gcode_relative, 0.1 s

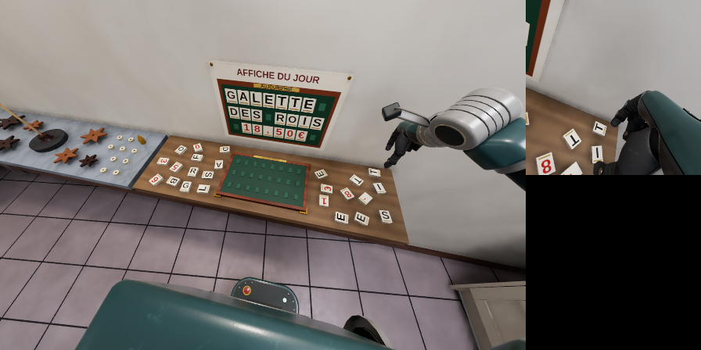R 515 -267 1092, 0 0 -100, 98 -21 0, 34, tips 15 12 125, 15 79 126, 6 44 75, -10 40 66, -21 39 60. Base. Camera 123 10 1466, 55 12 -82, 21 -98 0

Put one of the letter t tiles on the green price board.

G91 G1 X4.0 Y0.0 Z-14.9 A0.0 B0.0 C-2.2 S26.9
M100 (index) 0.0 -1.4 -0.5
